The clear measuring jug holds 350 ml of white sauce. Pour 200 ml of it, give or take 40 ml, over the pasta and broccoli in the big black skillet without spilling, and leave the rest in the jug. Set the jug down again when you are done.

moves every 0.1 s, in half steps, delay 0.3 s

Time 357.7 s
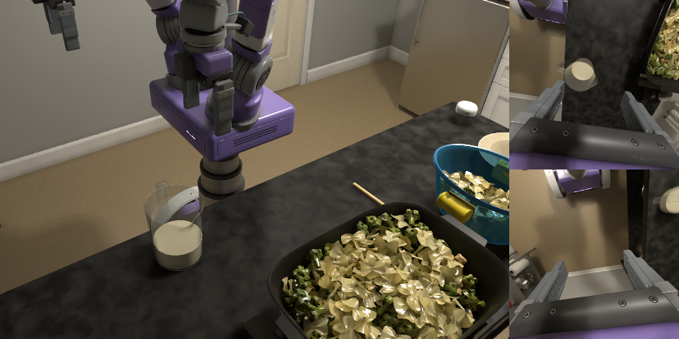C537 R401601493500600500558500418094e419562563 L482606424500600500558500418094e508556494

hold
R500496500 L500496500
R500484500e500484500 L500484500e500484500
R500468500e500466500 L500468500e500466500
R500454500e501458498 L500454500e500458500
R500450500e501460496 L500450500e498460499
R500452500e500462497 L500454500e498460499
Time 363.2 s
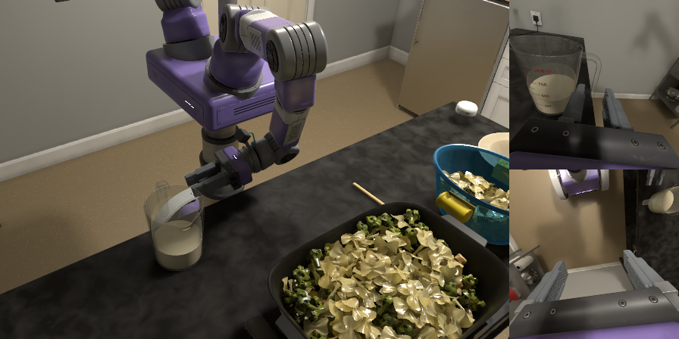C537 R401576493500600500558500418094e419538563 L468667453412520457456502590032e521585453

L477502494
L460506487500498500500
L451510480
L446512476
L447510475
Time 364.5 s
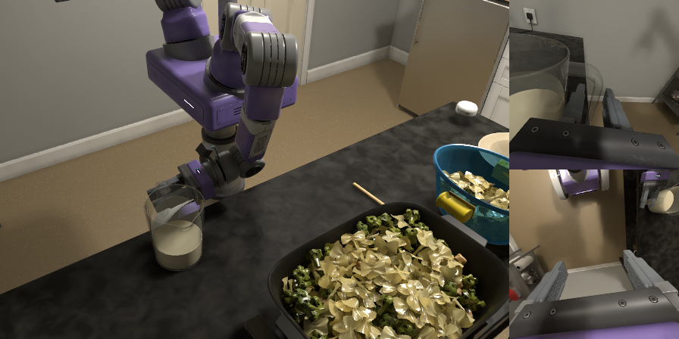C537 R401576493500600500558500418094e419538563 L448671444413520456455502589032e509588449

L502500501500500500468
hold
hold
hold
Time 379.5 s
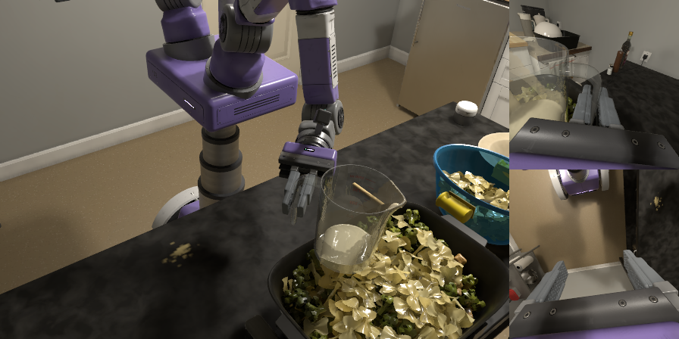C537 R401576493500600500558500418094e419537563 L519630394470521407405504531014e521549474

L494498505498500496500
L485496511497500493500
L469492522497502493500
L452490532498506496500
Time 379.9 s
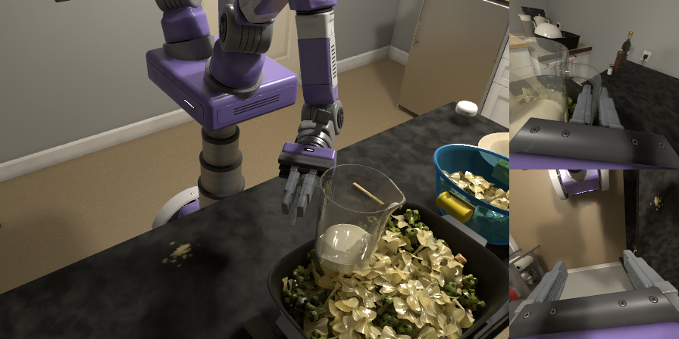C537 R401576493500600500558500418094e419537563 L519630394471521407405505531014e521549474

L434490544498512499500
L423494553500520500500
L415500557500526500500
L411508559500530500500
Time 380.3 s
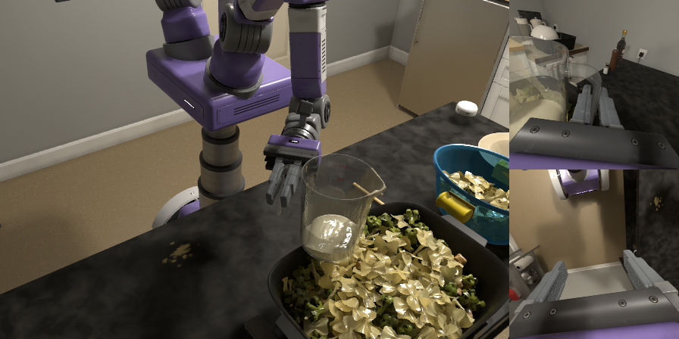C537 R401576493500600500558500418094e419537563 L510628399468520407406508534014e519546476

L411518559500532500500
L413526561501534498500
L415532560501536498500
L418540560500536500500
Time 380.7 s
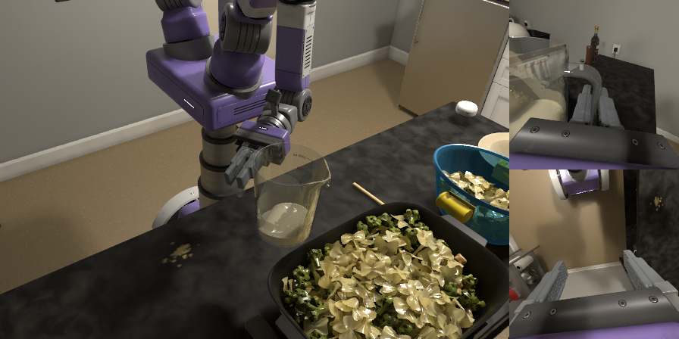C537 R401576493500600500558500418094e419537563 L492629412451521416415507552014e517544478

L422546558498534499500
L423548556498532499500
L425554554500530500500
L428558552500528500500
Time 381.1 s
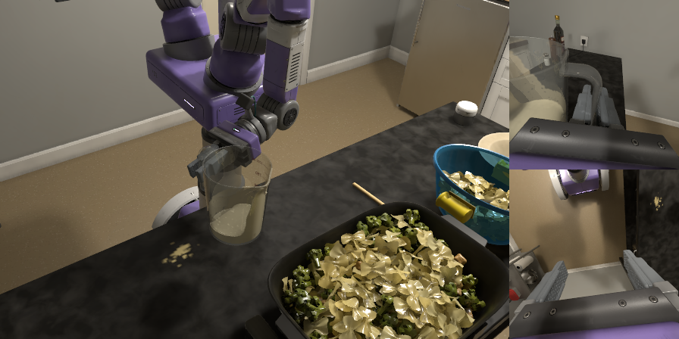C537 R401576493500600500558500418094e419537563 L473637426430521432431506573014e516549472

L436566548500522497500
L444572544500516497500e479582453
L457576533498510499500e484590457
L469576522
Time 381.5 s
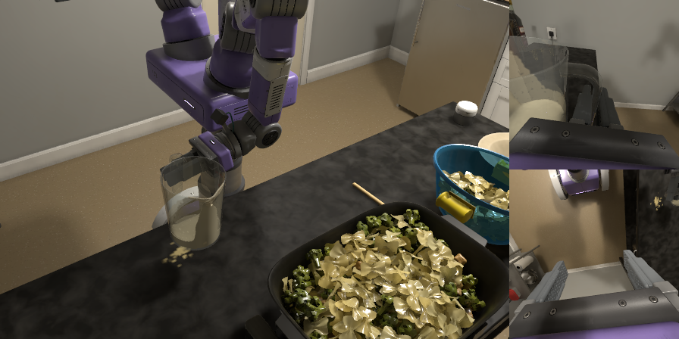C537 R401576493500600500558500418094e419537563 L457649437416521449449506586014e512561461

L484562513
L494542505
L500526503
L502514501
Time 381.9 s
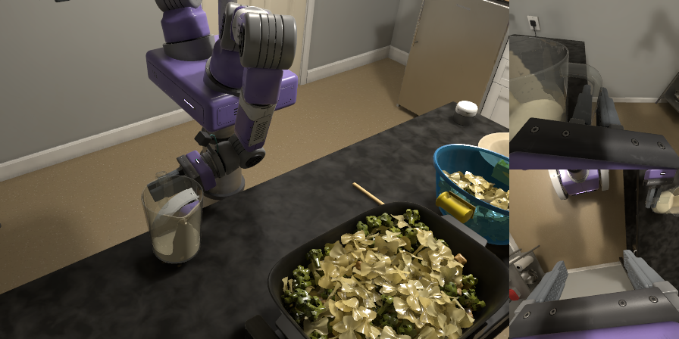C537 R401576493500600500558500418094e419537563 L448666444413521454455506589014e508580451

hold
hold
hold
hold
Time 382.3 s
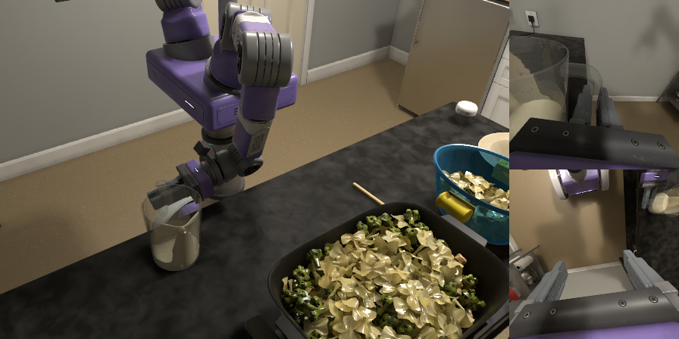C537 R401576493500600500558500418094e419537563 L448671444414521454455506589014e507588449

hold
L501500498
hold
hold
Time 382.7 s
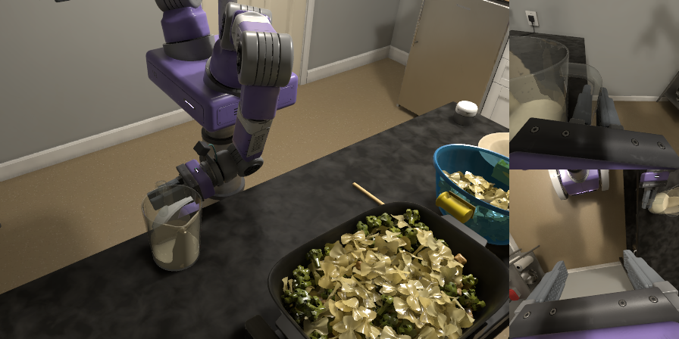C537 R401576493500600500558500418094e419537563 L448671444414521454455506589014e507588449

hold
hold
hold
hold
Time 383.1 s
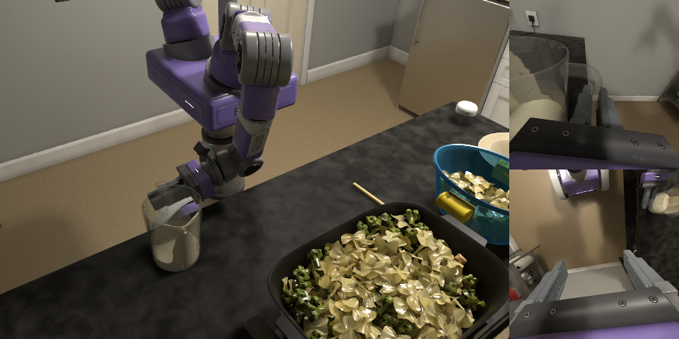C537 R401576493500600500558500418094e419537563 L448671444414521454455506589014e507588449

hold
hold
hold
hold
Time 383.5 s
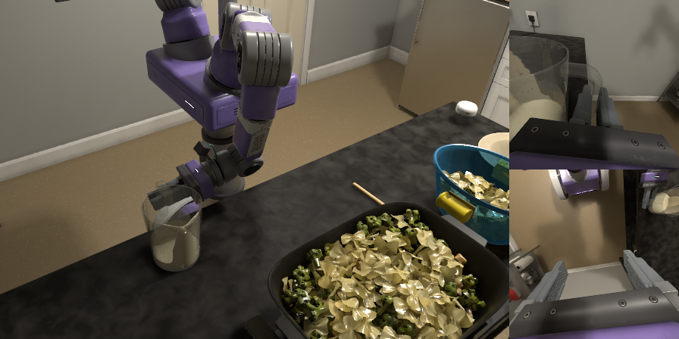C537 R401576493500600500558500418094e419537563 L448671444414521454454506589014e507588449

hold
hold
hold
hold
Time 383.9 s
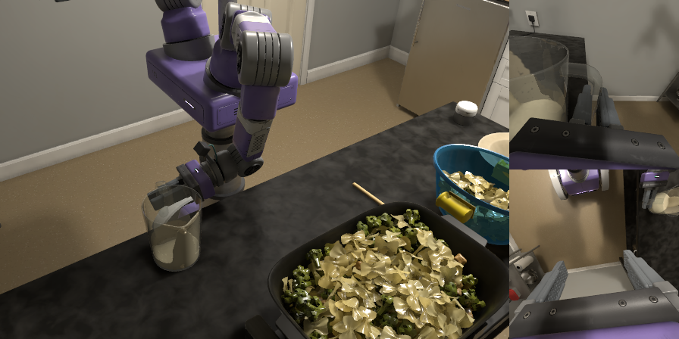C537 R401576493500600500558500418094e419537563 L448671444414521454455506589014e507588449

hold
hold
hold
hold
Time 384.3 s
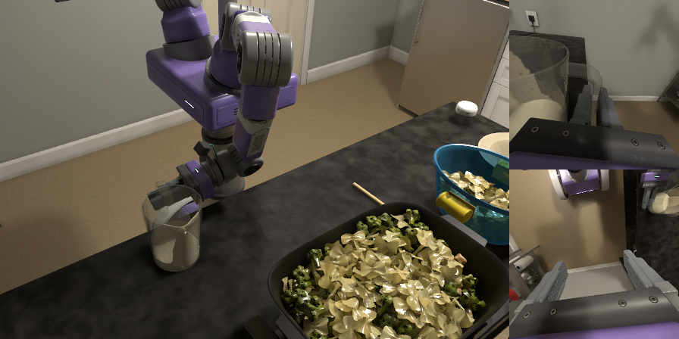C537 R401576493500600500558500418094e419537563 L448671444414521454455506589014e507588449

hold
hold
L500500500499502502518
hold
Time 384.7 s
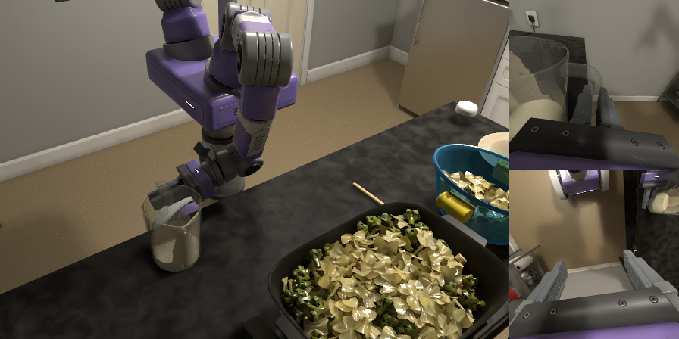C537 R401576493500600500558500418094e419537563 L448671444414521454455506589014e507588449

L500500500500500500500
hold
hold
hold
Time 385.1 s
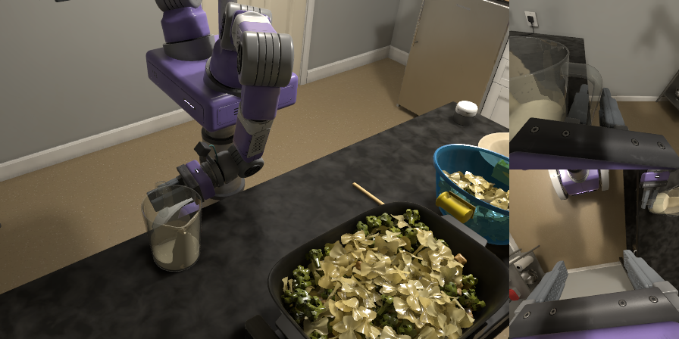C537 R401576493500600500558500418094e419537563 L448671444413521455455506589022e507588449

hold
hold
L502500501
L506500502
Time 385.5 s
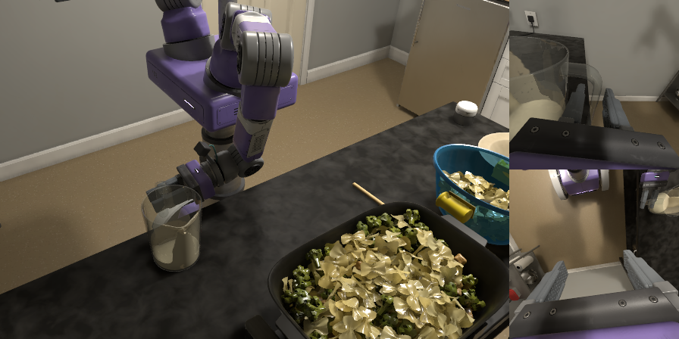C537 R401576493500600500558500418094e419537563 L448671444413521455455506589032e507588449

L513498506
L525494513
L538490519
L552488527
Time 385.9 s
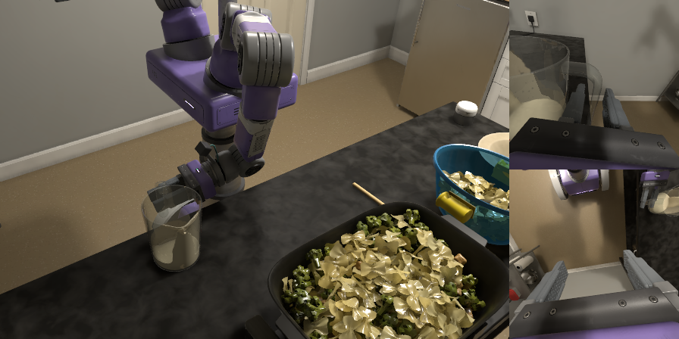C537 R401576493500600500558500418094e419537563 L449671445413521455455506589032e507588449

L560486530
L557486531
L550488526
L536492518
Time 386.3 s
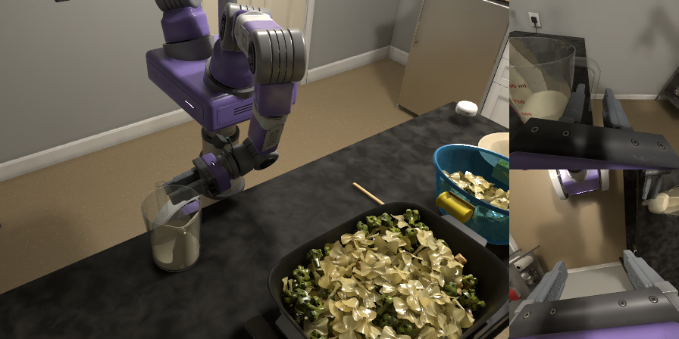C537 R401576493500600500558500418094e419537563 L458669449413521455455506589032e512587450

L522496511
L508498506
hold
hold
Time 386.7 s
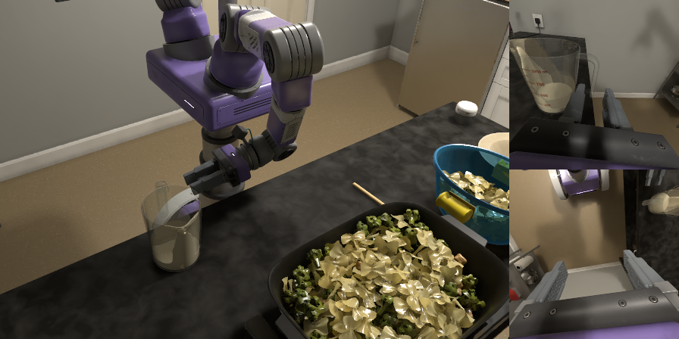C537 R401576493500600500558500418094e419537563 L468667455413521455455506589032e519586452

hold
hold
hold
hold
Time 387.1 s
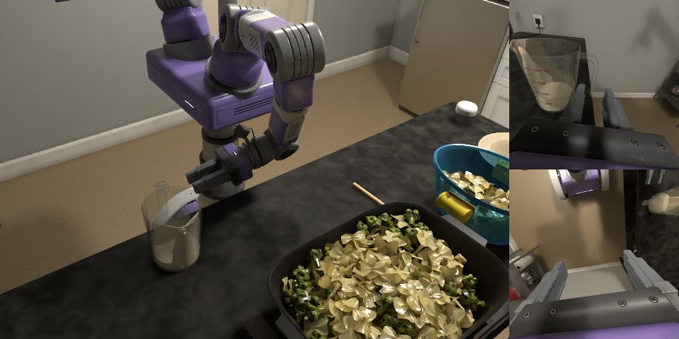C537 R401576493500600500558500418094e419537563 L468667455413521455455506589032e520586452

hold
hold
hold
hold
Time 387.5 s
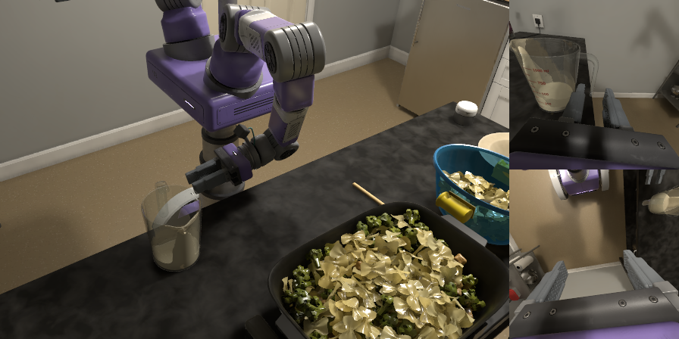C537 R401576493500600500558500418094e419537563 L468667455413521455455506589032e520586452

hold
hold
hold
hold
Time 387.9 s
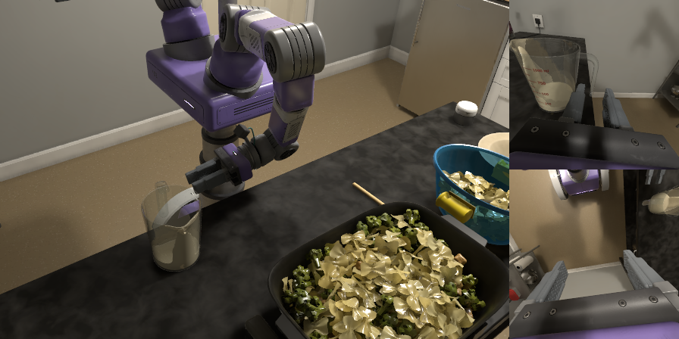C537 R401576493500600500558500418094e419537563 L468667455413521455455506589032e520586452

hold
hold
hold
hold
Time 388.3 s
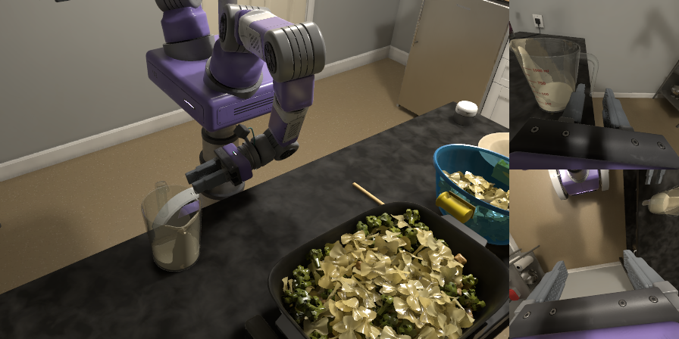C537 R401576493500600500558500418094e419537563 L468667455413521455455506589032e520586452

hold
hold
hold
hold
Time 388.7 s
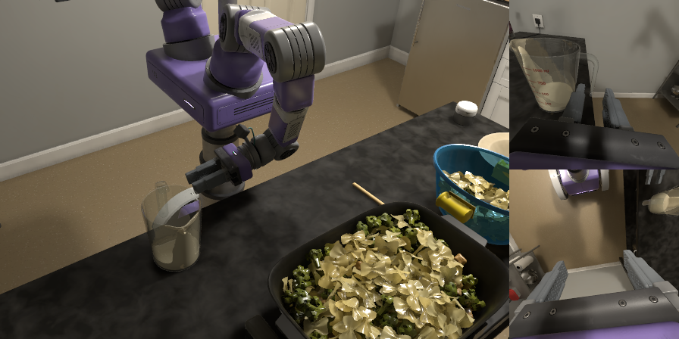C537 R401576493500600500558500418094e419537563 L468667455413521455455506589032e520586452

hold
hold
hold
hold
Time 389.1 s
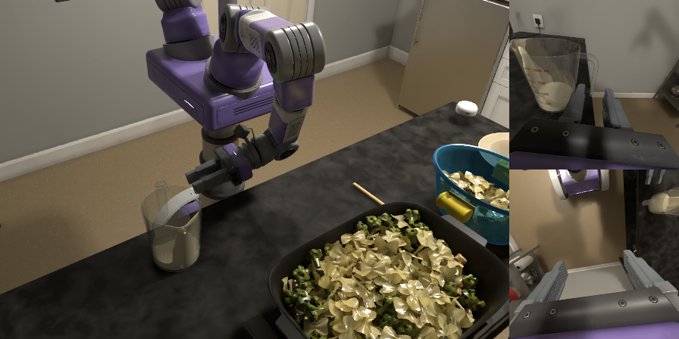C537 R401576493500600500558500418094e419537563 L468667455413521455455506589032e520586452

hold
hold
hold
hold
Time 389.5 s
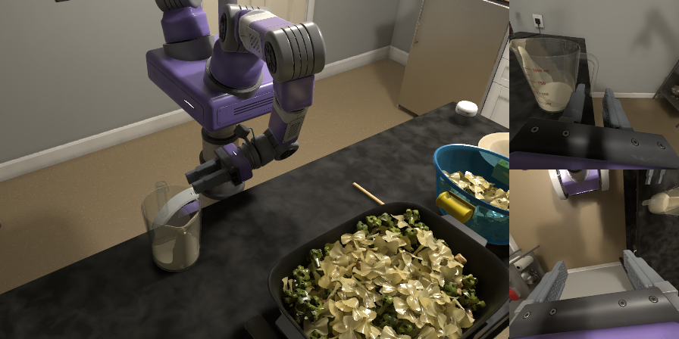C537 R401576493500600500558500418094e419537563 L468667455413521455455506589032e520586452

done
